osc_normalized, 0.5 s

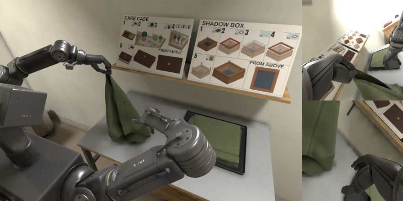R 489 -219 153, 9 1 -100, 98 17 9, 57, tips 13 5 105, 17 74 105, 4 74 106, -10 75 102, -23 76 91. L 493 18 411, 25 -30 -92, -59 71 -39, 0, tips 18 -45 100, 18 -55 106, 3 -46 104, -11 -44 102, -23 -46 92. Base. Camera -68 -469 782, 72 34 -60, 40 -91 -3

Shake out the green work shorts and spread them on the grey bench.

[0.000, 0.000, 0.000, 0.000, 0.000, 0.000, -0.42, 0.000, 0.000, 0.000, 0.000, 0.000, 0.000, 0.000, 0.000, 0.000, 0.000, 0.000, 0.000, 0.000, 0.000, 0.000, 0.148, -0.115, 0.322, -0.151, -0.140, 0.008, 1.00, 0.000, 0.000, 0.000, 0.000, 0.000, 0.000, 0.000, 0.000, 0.000, 0.000, 0.000, 0.000, 0.000, 0.000, 0.000, 0.000, 0.000, 0.000]
